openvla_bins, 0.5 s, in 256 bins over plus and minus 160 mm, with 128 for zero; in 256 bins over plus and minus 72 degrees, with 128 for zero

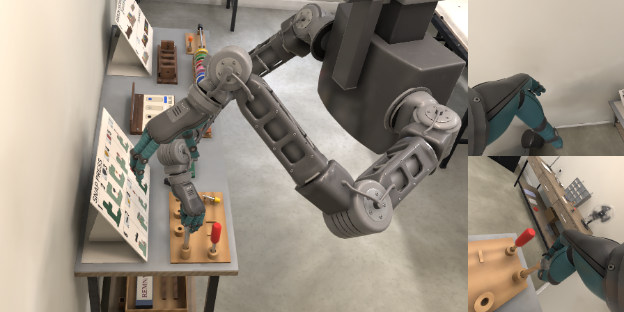R -132 201 1537, -24 80 54, 67 54 -50, 11, tips 16 29 124, 15 66 125, 7 44 63, -10 42 56. L -129 6 1006, -12 75 65, 90 -20 39, 96, tips 15 12 123, 21 -106 124, 4 -106 125, -13 -107 122. Base. Camera 1319, 12 -75 -65

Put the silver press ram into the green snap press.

136 72 136 129 118 120 0 128 128 128 128 128 128 128 128 128 128 128 128 128 128 128 128 128 128 255 128 128 128 128 128 128 128 128 128 128 128 128 128 128 128
